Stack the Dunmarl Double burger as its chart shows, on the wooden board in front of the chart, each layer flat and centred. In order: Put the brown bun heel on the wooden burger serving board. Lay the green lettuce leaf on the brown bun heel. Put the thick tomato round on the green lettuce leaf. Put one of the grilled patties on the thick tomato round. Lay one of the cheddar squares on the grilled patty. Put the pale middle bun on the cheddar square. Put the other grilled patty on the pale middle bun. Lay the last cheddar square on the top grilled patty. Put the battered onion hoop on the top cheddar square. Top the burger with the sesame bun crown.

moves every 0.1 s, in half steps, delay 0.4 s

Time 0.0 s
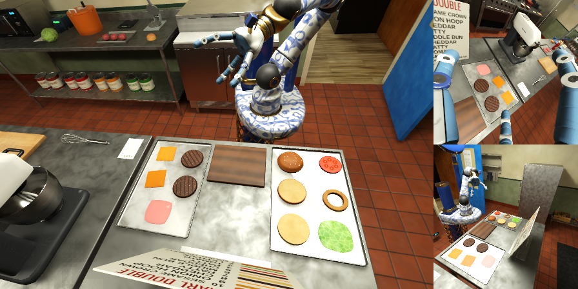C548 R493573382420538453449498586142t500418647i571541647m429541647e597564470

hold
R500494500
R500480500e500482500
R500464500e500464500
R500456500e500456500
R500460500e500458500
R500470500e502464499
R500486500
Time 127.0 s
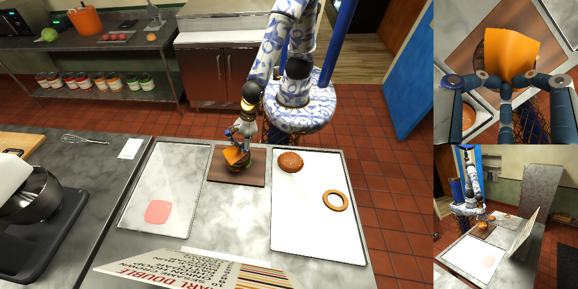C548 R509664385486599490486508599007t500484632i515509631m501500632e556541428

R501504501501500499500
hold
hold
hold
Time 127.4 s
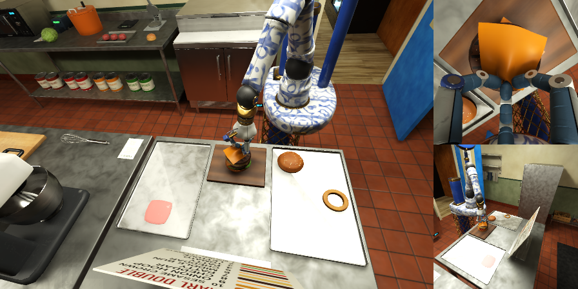C548 R510666386494600496486504599007t500484632i515509631m501500632e553542426

R499502499
hold
R500502500t500501498i497498498m499500497
Rt500494500i503501500m486508500
Rt500490501i508504501m477513501
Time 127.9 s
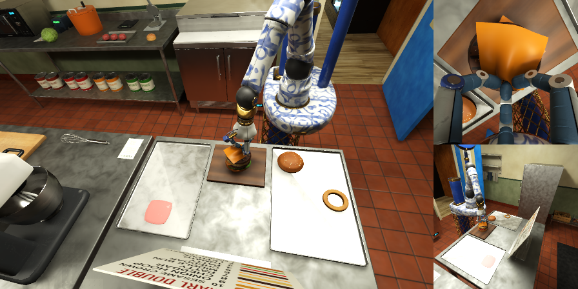C548 R511666386494600496486503599007t500484632i515509631m501500632e553543426

Rt500489502i509504502m477513501
Rt500493501i509504502m485508501
Rt500495500i506503501m494503500
Rt500496501i495497498m508495497
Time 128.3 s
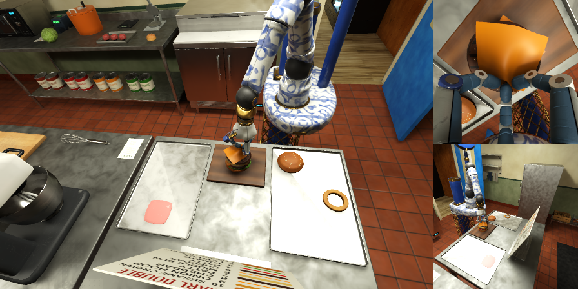C548 R511666386494600496486503599018t500479632i517510631m491506632e553543426

Rt500505497i484491491m519489490
Rt500515493i475486483m526485482
Rt500518491i477487482m522487481
R501492501499500501500t500508496i491495493m508496493
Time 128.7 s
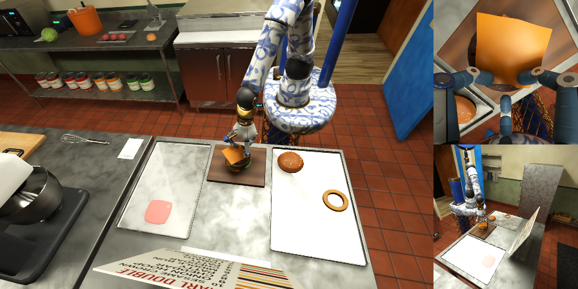C548 R511666386494600496486503599038t500471632i523513632m478513632e553543426

R503482503496500504500t500493503i506507504m492507505
R504468504494500508500t500486506i516513509m481515510
R507458505494500511500t500486506i518514510m479515511
R507450505492500512500i514509507m485510507
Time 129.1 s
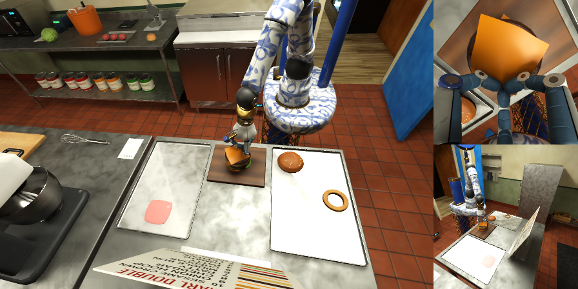C548 R511666386494600495486504599004t500485626i509501623m494500622e554542426

R506448503490500512500i506504502
R503456503491500511500m498501500
R501468501494500508500
R501482501t500501500
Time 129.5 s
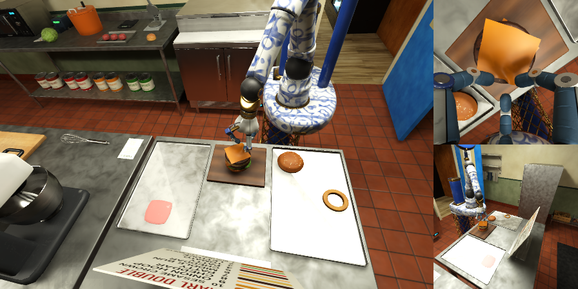C548 R512657387486599490486508599041t500471633i524514632m476514633e561538434

hold
hold
hold
R511500482497498500500t500502499m501499499
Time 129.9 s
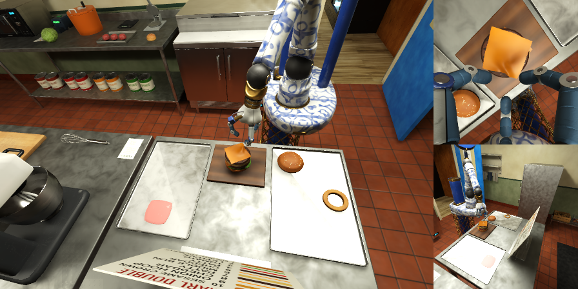C548 R512650387480597485485512598045t500469633i526515632m474515633e566536441

R522500464494494500500t500506498i494496498m507496497
R538500449492490500500t500502500i498499500m502499500
R554502440489488499500t500504499i495497498m505497498
R572502440486486499500t500499501i501500501m499501502
R582504442483484499500
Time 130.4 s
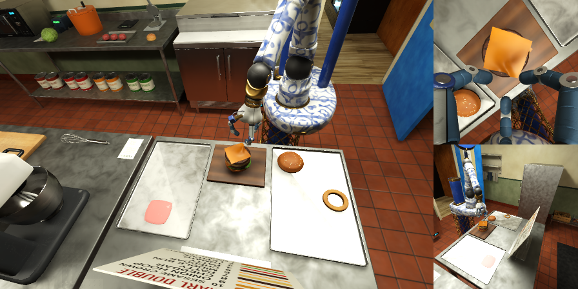C548 R513650385481597484484513598043t500471633i526515632m474515632e566536441

R588506445483484499500
R590512448483484499500
R591520452483484499500
R593528459483484499500
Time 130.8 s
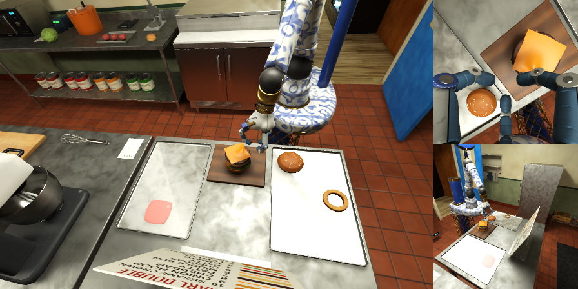C548 R526651372482595474475521594035t500474632i522513631m478513632e569536440

R594534466485484498500
R595536468487482498500
R594536461497480497500
R590534453504480496500
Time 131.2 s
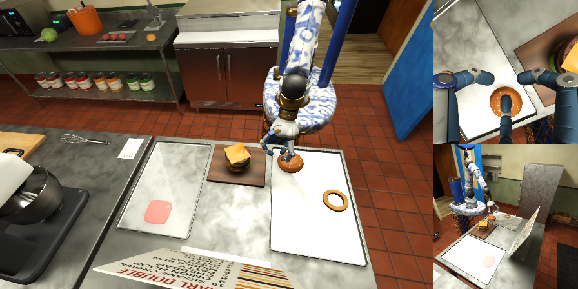C548 R545654361486591461464532588038t500473633i524513632m477514633e571536436

R587534448509480495500
R583532449509480495500
R576528453509482495500
R563522459507486496500
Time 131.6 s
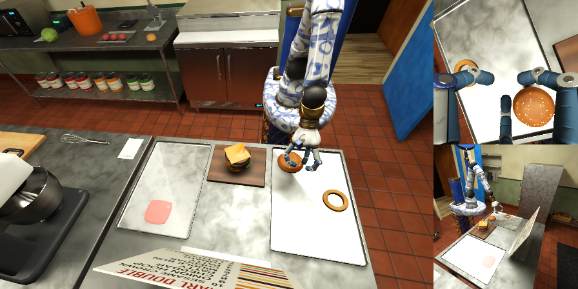C548 R565661352493589455453537580038t500473633i524513632m477514633e576539425

R544516471506490497500
R529510482503494497500
R513504491501496499500
R503502497500498500500
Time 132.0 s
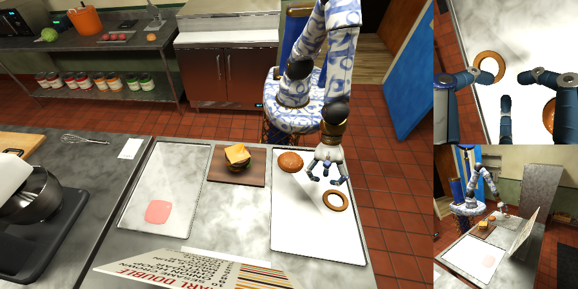C548 R582668342501592461444533576038t500473633i524513632m477514633e579545413

R500500500
hold
hold
hold
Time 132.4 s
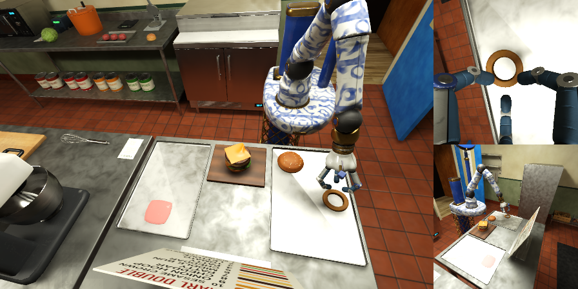C548 R587670338504593463441532574038t500473633i524513632m477514633e580547410

R497508503506500500500
R496516504514500501500
R493524504520500501500
R493528504525500501500
R491534505528500501500
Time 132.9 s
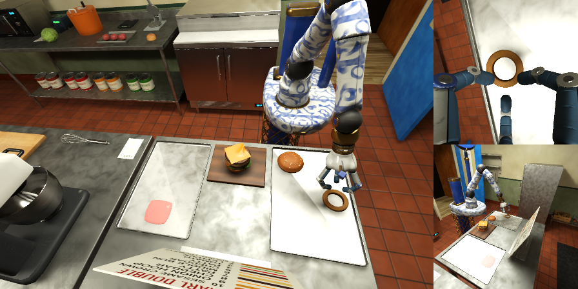C548 R587670339504593463441532574038t500473633i524513632m477514633e580547410

R488536505531500501500
R488536505528500501500
R493536504521500502500
R497536503514500503500
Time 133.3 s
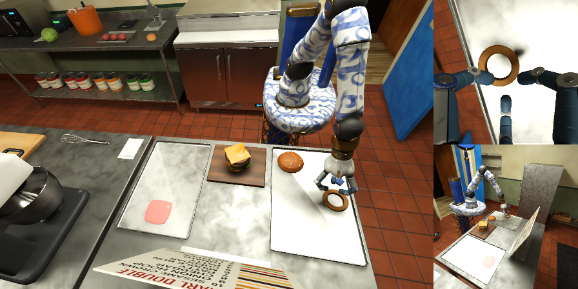C548 R585676340503598479441519578038t500473633i524513632m477514633e579552403

R500536503508500503500
R499528501
R499518501501500501500
R499510501
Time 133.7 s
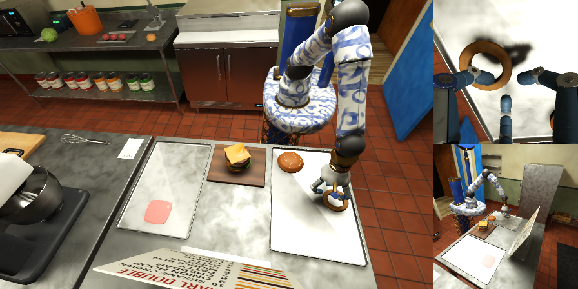C548 R583684342501600497441503581038t500473633i524513632m477514633e580559395

Rt500503500i498500501m502499501
Rt500509500i493497501m507496501
Rt500511501i490495501m509495501
Rt500510501i491495501m509495501
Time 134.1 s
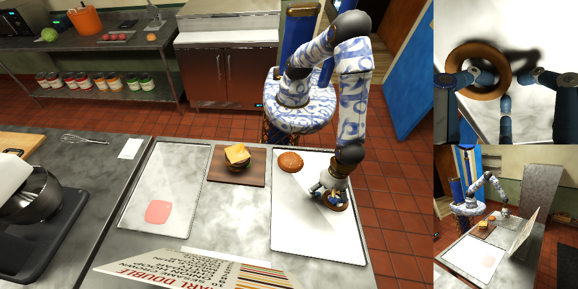C548 R583688342500600500441500581037t500473632i524513632m477513632e581562392

Rt500505501m505497501
Rt500498499i498499499m502498499
Rt500500499i498498499m503498499
hold
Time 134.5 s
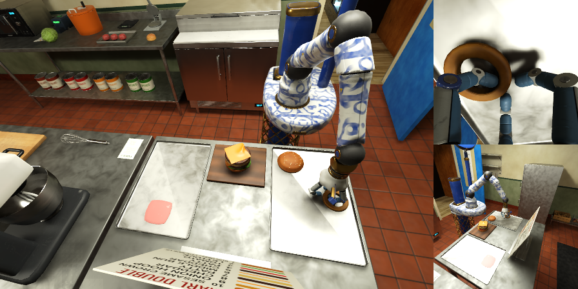C548 R583688342500600500441500581021t500482632i517510632m483510632e581562392

hold
R500504500
R500498500
R500490500496500498500i498499499m503498499
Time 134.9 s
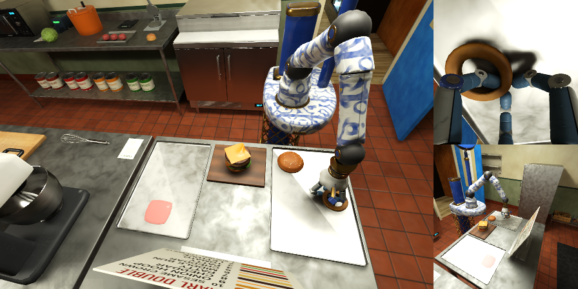C548 R583688342500600500441500581019t500482632i515508631m485509631e581562392

R500480500492500494500
R500468500484500488500
R500458500477500483500i498499499
R499450501474500480500
R497452500475500482500
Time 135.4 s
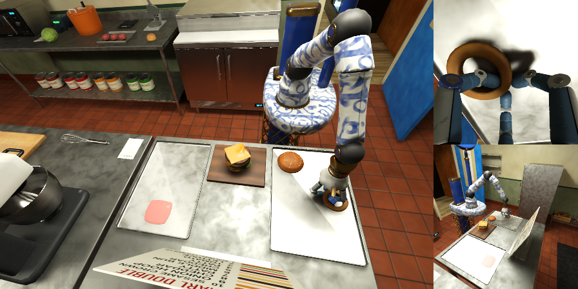C548 R583686342501600497441503581019t500482633i515509632m485509632e580560394

R497470500485500489500
hold
R501498499
R500500500
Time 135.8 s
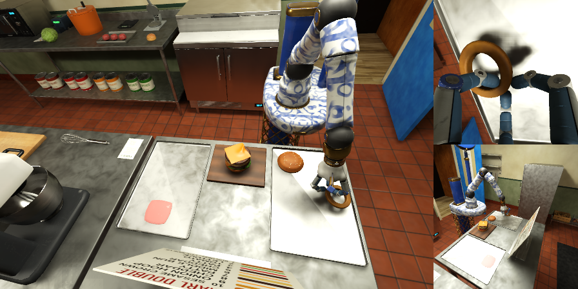C548 R584676341514597480442525578019t500481633i514509631m486509632e569551404

hold
hold
hold
hold
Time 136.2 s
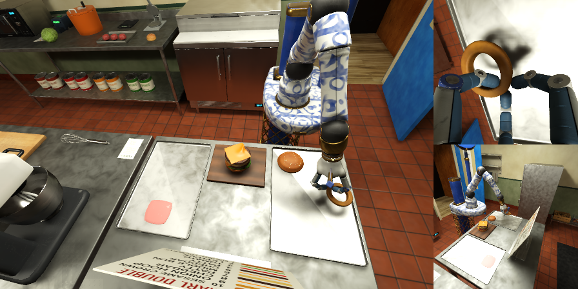C548 R584675341516596478443527577019t500481633i514509631m486508632e568551405

hold
R490490507500506500500
R480480513500512500500
R469470520500516500500
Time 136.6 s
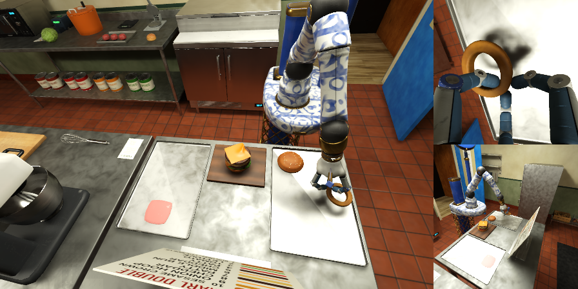C548 R584675341516596478443527577019t500481633i514509631m486508632e568551405

R461460525500520500500
R450450532500526500500
R442442537500532500500
R434438541500536500500
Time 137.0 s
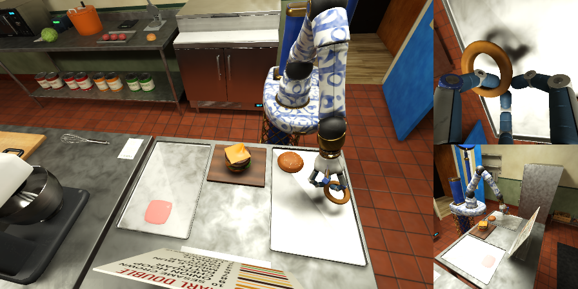C548 R580671344514596477449527581018t500481633i514509631m486508632e568548410

R428440546500538500500
R421456550500538500500
R415476553500538500500
R411490554500538500500
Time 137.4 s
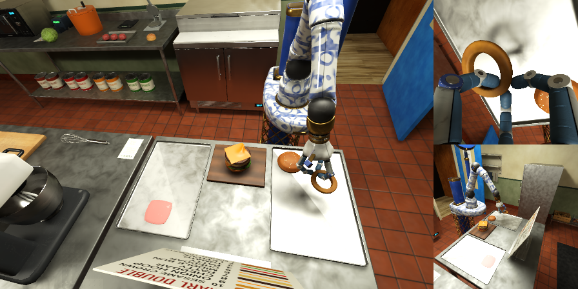C548 R568660351509596473469528591018t500481633i514509631m486508632e569540424

R410498555501536501500
R408502556501538501500
R408502556500538503500
R408502556499538501500
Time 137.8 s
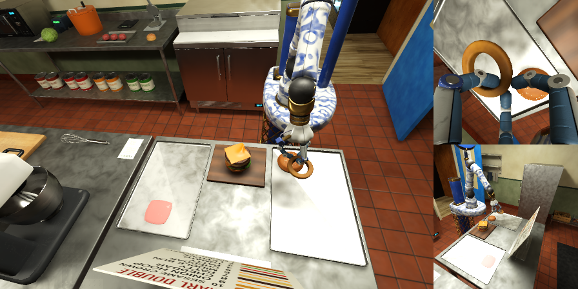C548 R550653362501596471495529596018t500481633i514509631m486508632e570537436

R408502556500538500500
R408502556501538501500
R411504554501536501500
R427516545509526498500
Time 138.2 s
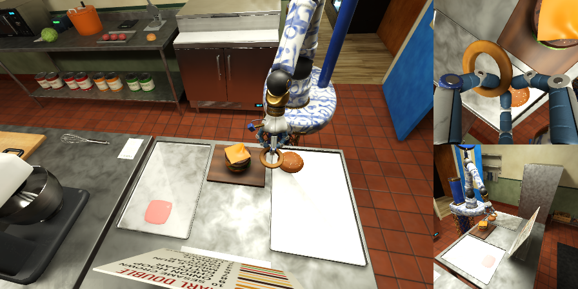C548 R531653375493595471522530593018t500481633i514509631m486508632e568536440

R445530534519516491500e458514460
R467538517523508490500
R484540506523502490500
R496534501520500490500
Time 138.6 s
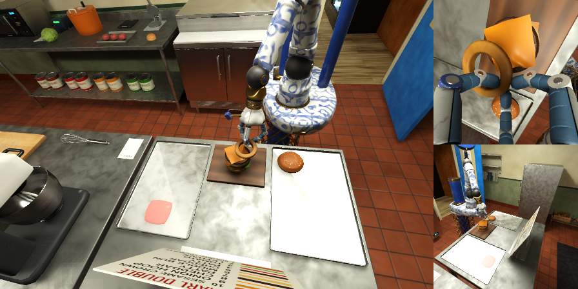C548 R513655386488596475544527585018t500481633i514509631m486508632e564537439

R500528500516500494500
R500518500510500496500
R501510499506500497500
hold
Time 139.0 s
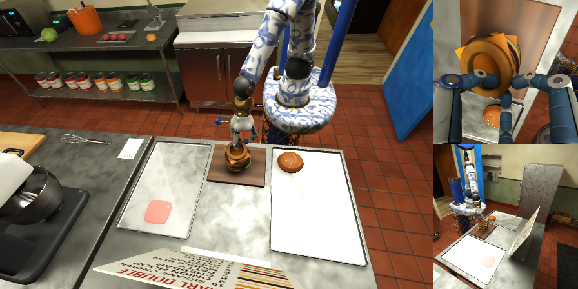C548 R508663389495600492549509587018t500481633i514509631m486508632e556541428

hold
hold
hold
hold
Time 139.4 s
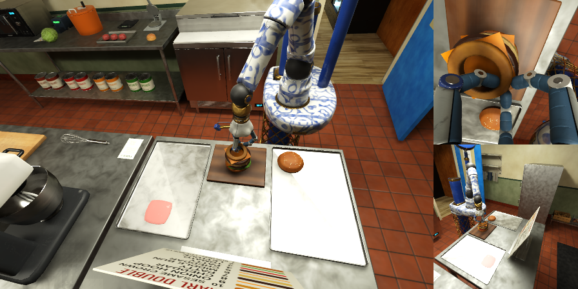C548 R509665389498600497549503587018t500482633i514509632m486508632e554543424

Rt500500499i501500500m500500499
Rt500496500i505502501m495502501
Rt500494500i508504501m492504501
Rt500494500m492504501
Rm495503500
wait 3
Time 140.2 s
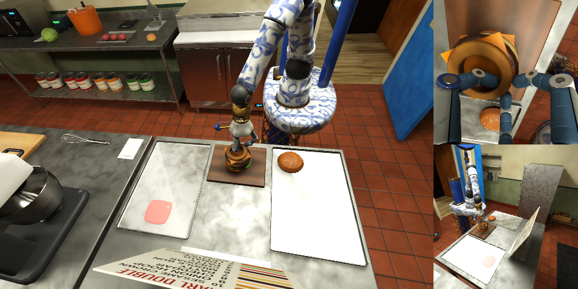C548 R509665389498600497549504587028t500477633i519511632m481511633e554543424

R500492500
R500482500t500498500i502501500m498501500
R500476500t500493502i507504502m493504502
R499474499t500490506i512506508m489506508
R497468494496500504500t500486512i512507512m489507512
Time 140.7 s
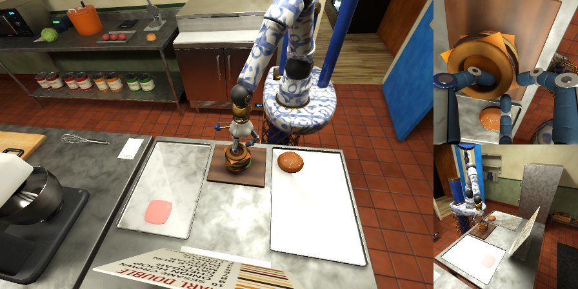C548 R509665389498600497549504587035t500474632i522513633m478513632e554543425

R496462487491500508500i510505510m491505510
R497460484487500515500m495503506
R492462483482500519500i502501502
R494466484482500519500
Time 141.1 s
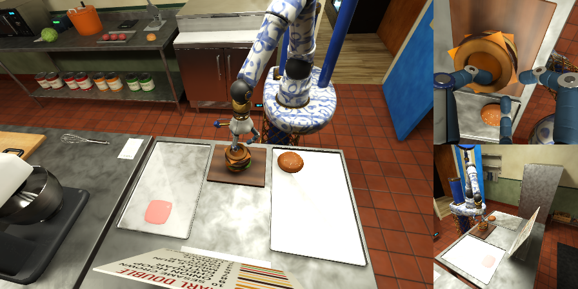C548 R508660389497600497549504587053t500466636i530517638m470517637e557541428

R495470486484500518500
R495478488487500512500t500499500
R499486493493500507500
R499494496
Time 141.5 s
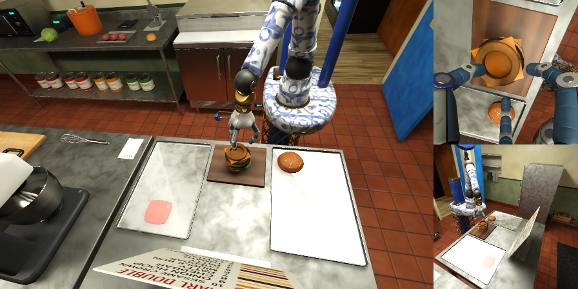C548 R507652385486598486548519586069t500458645i537521645m463522645e563537436

R499498499499500501500
hold
R500500500
hold
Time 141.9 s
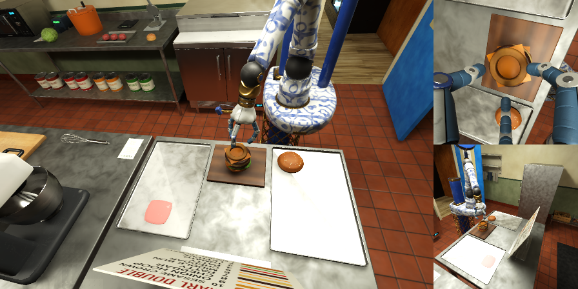C548 R506648383478595478546530584070t500458645i538521645m463522646e565536440

hold
R507500496503488500500t500494502i504503501m495503501
R517500490506476500500t500488502i509506501m491505501
R530500486508464500500t500484501i514508501m486508501
R542500486511456501500t500483500i516509500m485509500
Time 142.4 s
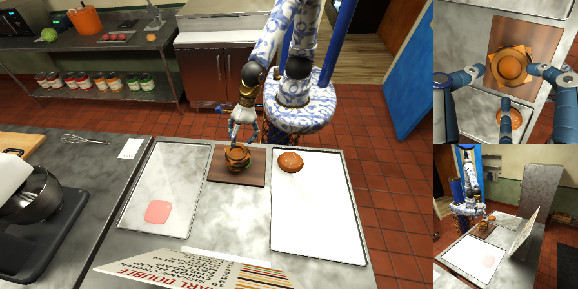C548 R506647383478595478546530584070t500458645i538521645m463522646e565536440

R553500487514448501500t500482500i516509500m484509500
R561502490514444501500t500486500i512507500m488507500
R566506492514442501500
R565510495514442501500
